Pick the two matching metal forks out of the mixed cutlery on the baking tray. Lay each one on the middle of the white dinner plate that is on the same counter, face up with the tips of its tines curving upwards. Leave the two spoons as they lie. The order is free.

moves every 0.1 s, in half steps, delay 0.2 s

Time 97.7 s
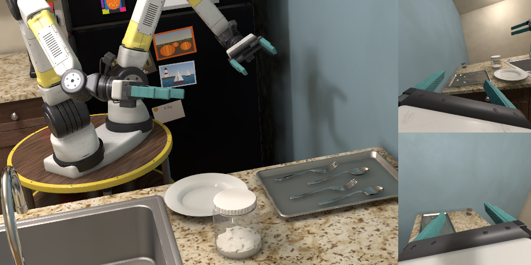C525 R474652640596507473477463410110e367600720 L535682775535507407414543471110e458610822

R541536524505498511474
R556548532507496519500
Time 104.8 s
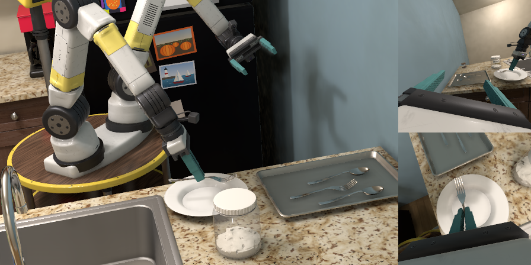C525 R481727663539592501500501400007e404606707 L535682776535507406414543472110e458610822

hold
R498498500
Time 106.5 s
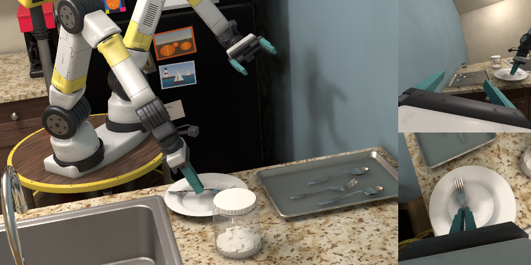C525 R480737663539592501501501400007e409609702 L535682776535507407414543471110e457610822

hold
hold
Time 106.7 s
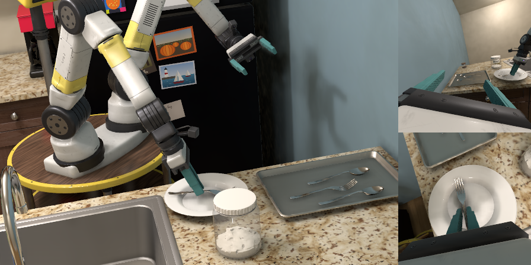C525 R480737663539592501501501400023e409609702 L535682776535507407414543471110e457610822

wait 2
R496486501
R498472502
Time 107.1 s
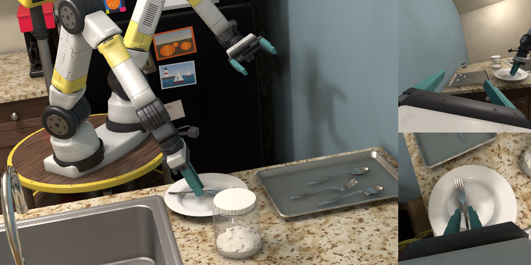C525 R480737663539592501501501400023e409609702 L535682776535507407414543471110e457610822

R510456499
R525444497
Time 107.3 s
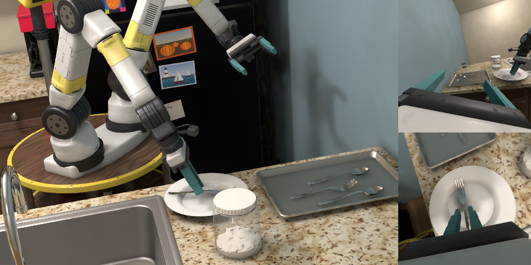C525 R480735663539592501500501400023e408609703 L535682776535507407414543471110e457610822

R553448493500498498500
R582460489501494496503
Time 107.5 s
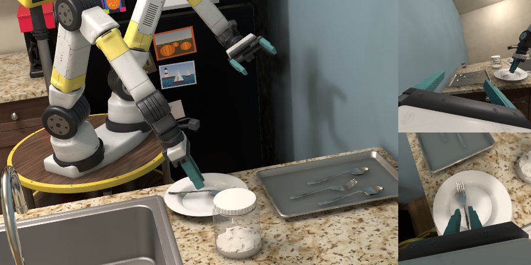C525 R482730663539592501501501400023e407608705 L535682776535507407414543471110e457610822

R599476487501492496500
R603486488501492496504
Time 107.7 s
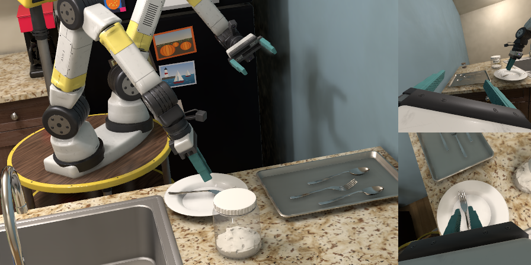C525 R489724662540592501502501400023e408608707 L535682776535507407414543471110e457610822

R603490488501492494500
R601494486499492492503
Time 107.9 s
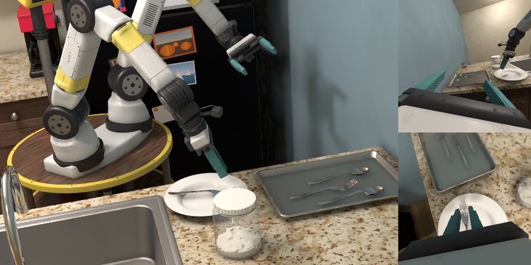C525 R501722661540591503505501400027e415610706 L535683775535507407414543471110e458610822

R601498486499492492500
R603500488501492494500
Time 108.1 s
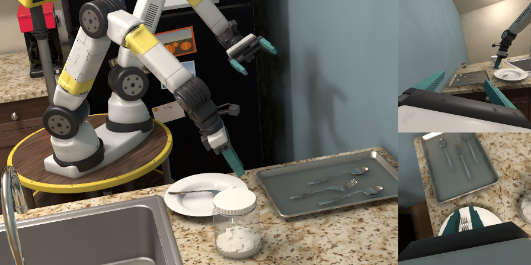C525 R513722659542591504508501400030e422615705 L535683776535507407414543471110e457610822

R603502488501492494500
R603506488499492492503
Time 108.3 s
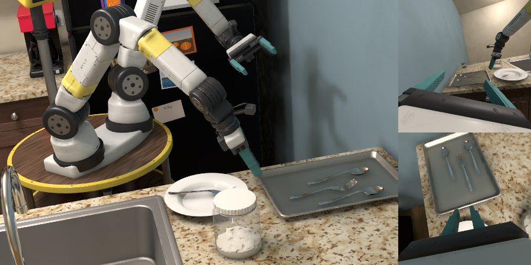C525 R525722658543590506512501401030e430620703 L535682776535507407414543471110e457610822

R601512488499492492500
R596518489501494494500
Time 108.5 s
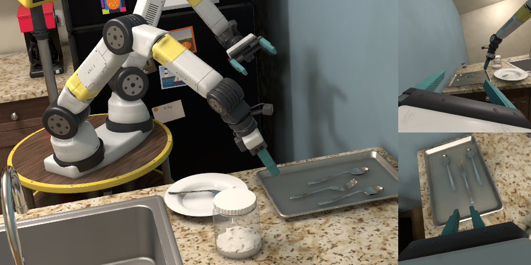C525 R537722657545589508515501401033e438627701 L535683776535507407414543471110e457610822

R582526493501496494500
R563532499499496494500
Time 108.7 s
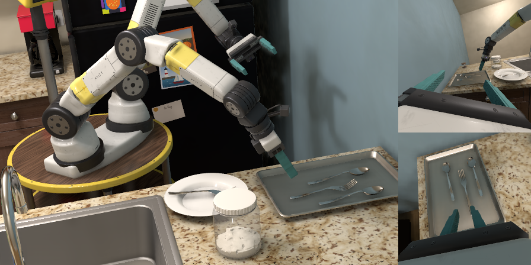C525 R548724656546588509518501402033e445635698 L535682776535507407414543471110e457610822

R536528499
R518520499
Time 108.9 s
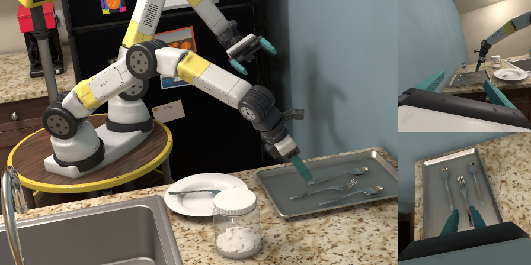C525 R557727655547588510520501402033e452645696 L535683776535507407414543471110e457610822

R506510499
hold
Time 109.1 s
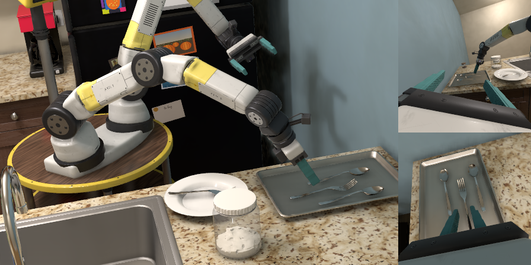C525 R560731655548587510520500402033e455651695 L535683776535507407414543471110e457610822

hold
hold
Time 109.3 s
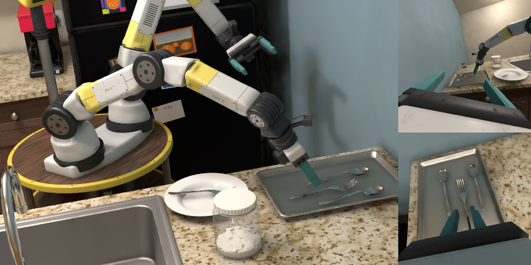C525 R561732655548587510520500402033e456652695 L535682776535507407414543471110e457610822

hold
hold
hold
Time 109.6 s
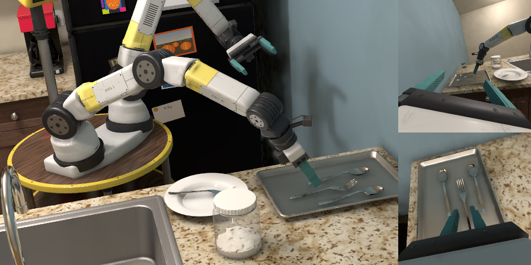C525 R561732655548587510520500402033e455652695 L535682776535507407414543471110e457610822

hold
R500506502
R506516503
R512526504
R514530502
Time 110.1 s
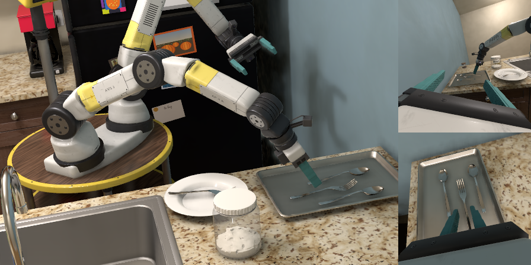C525 R561732655548587510520500402033e456652695 L535682776535507407414543471110e457610822

R512524502
R506516501
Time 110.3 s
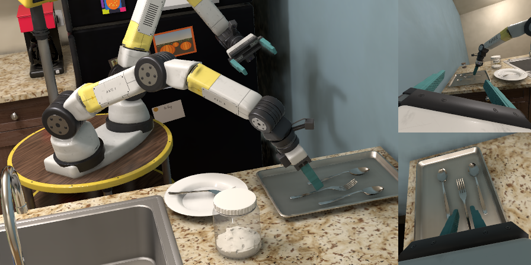C525 R563735656548587510520500402033e457655694 L535683776535507407414543471110e457610822

R502506500
hold
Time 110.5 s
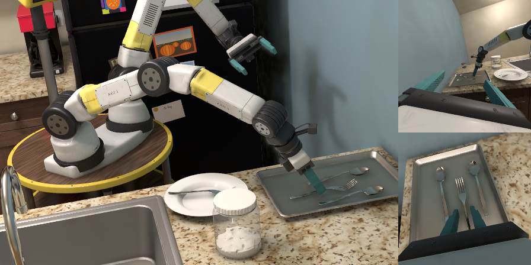C525 R565738656548587510520500402033e458658694 L535683776535507407414543471110e457610822

hold
R496498501500500500467
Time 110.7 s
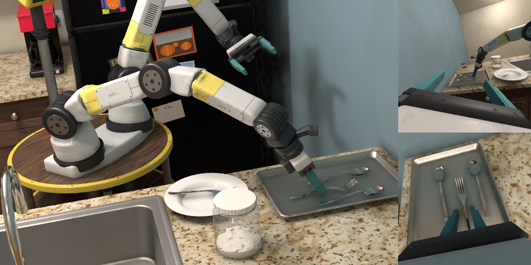C525 R565739656548587510520500402033e459659694 L535682776535507407414543471110e457610822

hold
hold
hold
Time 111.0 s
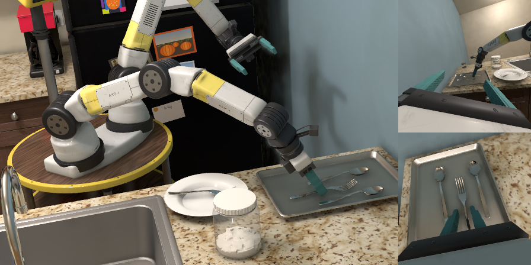C525 R565739656548587510520500402033e459659694 L535682776535507407414543471110e457610822

hold
hold
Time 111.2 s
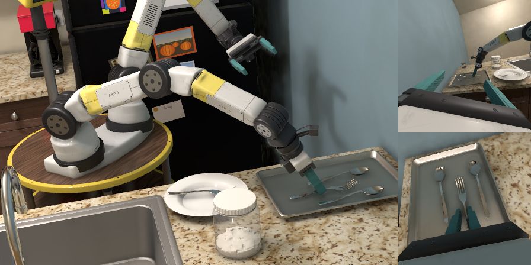C525 R565739656548587510520500402009e459659694 L535682776535507407414543471110e457610822

hold
hold
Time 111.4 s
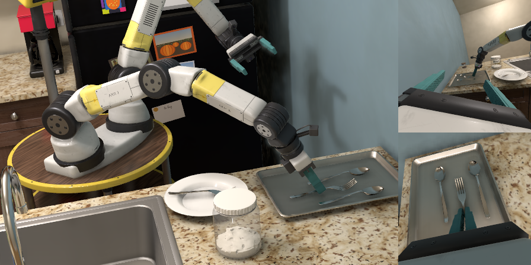C525 R565739656548587510520500402007e459659694 L535682776535507407414543471110e457610822

R496486499
R494470501
R484450502
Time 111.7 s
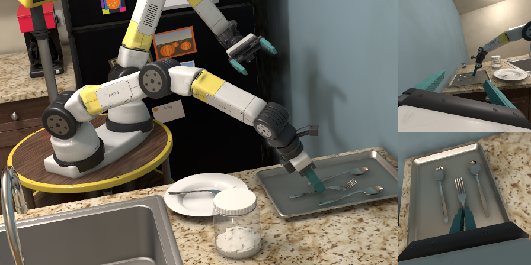C525 R565739656548587510520500402007e459659694 L535683776535507407414543471110e457610822

R470440500
R438444497500502502500
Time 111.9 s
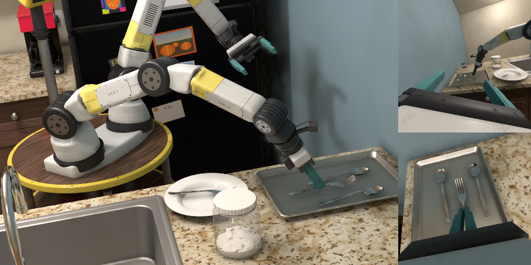C525 R565735656548587510520500402007e458658694 L535683776535507406414543471110e457610822

R407458497499506504500
R393472499501508504500
